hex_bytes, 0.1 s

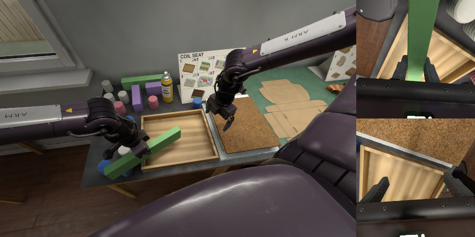R 175 517 373, 0 100 -1, 54 0 -84, 110. L -131 542 240, 20 97 14, -58 0 82, 30. Base. Head -25 54. Camera 691, 0 81 59, 100 0 0

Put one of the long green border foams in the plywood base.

80080080080080080000070878C83E82F7FD8E0C6C800800800800800
